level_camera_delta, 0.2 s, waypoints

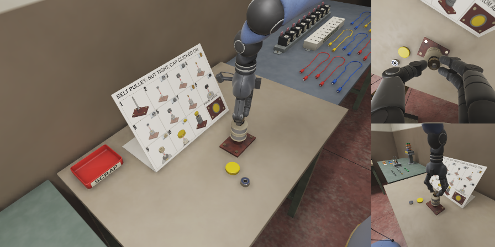R 144 604 687, -1 100 1, 33 0 94, 26, tips 0 -25 176, 15 24 177, -15 24 177. Base. Camera 743, -5 67 74, 100 7 0

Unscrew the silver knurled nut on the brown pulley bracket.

R499500501500550500503t500498500i500500500m500502501 B500500500
